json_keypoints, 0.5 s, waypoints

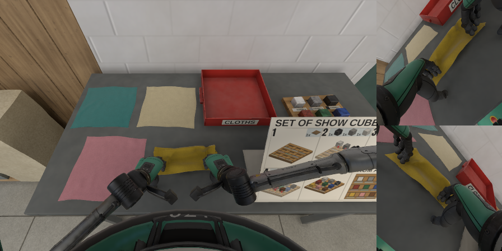R 293 -80 19, 0 -1 -100, 96 27 0, 50, tips 15 14 124, 21 79 125, 4 79 125, -12 80 122, -27 81 109. L 284 105 15, 0 2 -100, -97 25 1, 51, tips 15 -14 124, 21 -80 125, 4 -80 125, -12 -80 122, -28 -82 109. Base. Head 0 54. Camera 79 0 621, 58 0 -82, 0 -100 0
{"right": {"points": [292.7, -79.3, 138.7, 258.8, -89.7, 18.9, 326.4, -70.9, 18.6], "thumb": [14.8, 14.2, 124.5], "index": [21.1, 79.3, 125.3], "middle": [4.1, 79.5, 125.3], "ring": [-12.5, 79.7, 122.0], "little": [-27.4, 81.5, 109.3]}, "left": {"points": [284.5, 103.0, 135.3, 250.1, 113.6, 15.5, 318.6, 96.2, 15.2], "thumb": [14.9, -14.3, 124.2], "index": [20.8, -79.9, 125.2], "middle": [4.2, -80.0, 125.2], "ring": [-12.4, -79.9, 121.9], "little": [-27.9, -82.0, 108.9]}, "base": [0.0, 0.0, 0.000], "head": [-0.001, 0.942]}

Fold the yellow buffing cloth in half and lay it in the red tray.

{"right": {"points": [290.7, -79.2, 138.5, 256.7, -89.6, 18.7, 324.1, -70.9, 18.4], "thumb": [14.9, 14.2, 124.5], "middle": [4.2, 79.0, 125.3], "ring": [-12.5, 79.9, 122.0], "little": [-27.3, 81.7, 109.3]}, "left": {"points": [282.9, 103.6, 134.2, 248.1, 114.0, 14.7, 315.2, 96.9, 13.7], "thumb": [15.0, -14.4, 124.2], "index": [20.8, -79.5, 125.1], "middle": [4.2, -78.1, 125.2], "ring": [-12.3, -80.4, 121.9], "little": [-27.9, -81.4, 109.3]}, "head": [-0.004, 0.940]}
